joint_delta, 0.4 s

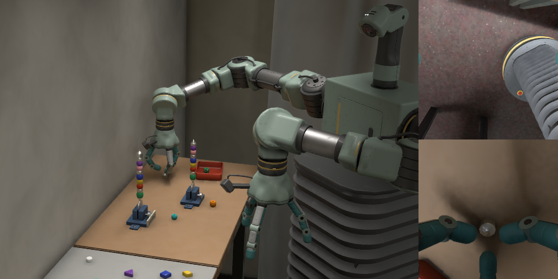R joints 65 91 -82 87 -114 86 -111, 332 -632 26, 0 0 -100, -14 -99 0, 26, tips 0 -21 133, 18 10 132, -18 10 132. L joints 103 36 -93 101 -116 113 -63, 495 170 202, 0 0 -100, 0 -100 0, 142, tips 0 82 147, 71 -41 147, -71 -41 147. Torso joints 328. Base. Camera 1225 1135 844, -49 -81 -34, -86 51 2

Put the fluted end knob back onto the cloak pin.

R481489486491517458517499t500500500i500500500m500500500 B500500500
